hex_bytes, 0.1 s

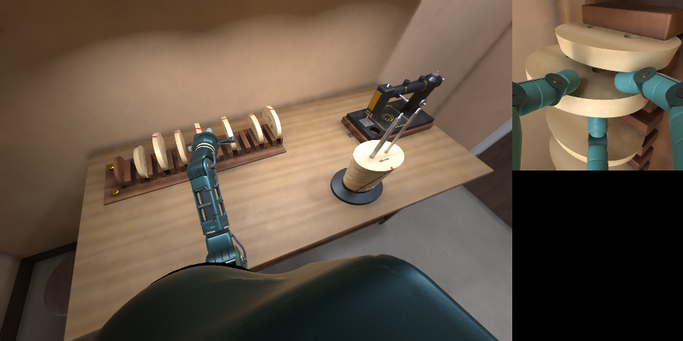R -201 590 554, -28 68 68, -28 62 -74, 36, tips 0 -27 153, 22 13 152, -23 13 153. Base. Head -36 54. Camera 695, 0 81 59, 100 0 0

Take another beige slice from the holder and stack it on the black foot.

800800800800800800D1F8008288007E07F37FE8217F0800800800800800800
